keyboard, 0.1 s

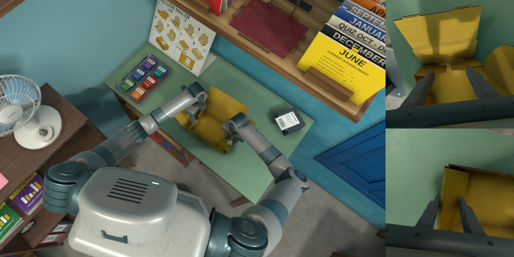R 209 1313 421, -1 100 0, -82 -1 57, 44. L 30 1285 551, 5 100 -3, 57 0 82, 77. Base. Camera 1369, 0 94 35, 100 0 0

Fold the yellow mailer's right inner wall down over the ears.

R> f1 x1
